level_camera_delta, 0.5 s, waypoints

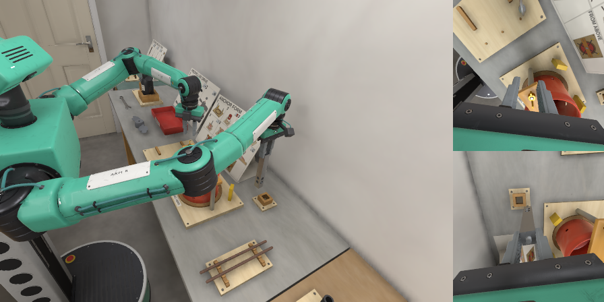R 188 503 709, 1 100 0, -80 1 -60, 24. L -116 544 891, 0 100 0, 98 0 -21, 29. Base. Camera 768, 5 58 81, 100 -8 0

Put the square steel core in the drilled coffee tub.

R330405521500444501476 L488621630500467500497 B500500500
